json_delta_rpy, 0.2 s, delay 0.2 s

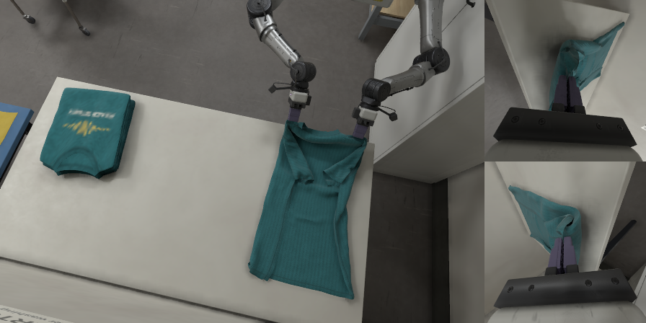R 748 -169 100, 74 6 -67, -66 -12 -74, 2. L 750 88 97, 74 -1 -67, 67 -8 74, 2. Base. Camera 1342 -262 1138, -33 -5 -94, -24 97 3

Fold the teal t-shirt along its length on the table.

{"right": {"position": {"x": -10.9, "y": -0.1, "z": -11.8}, "rotation": {"roll": 0.0, "pitch": -0.9, "yaw": 0.4}, "grip": 0.00}, "left": {"position": {"x": -11.2, "y": -0.6, "z": -11.5}, "rotation": {"roll": 0.3, "pitch": -1.6, "yaw": -0.8}, "grip": 0.00}}
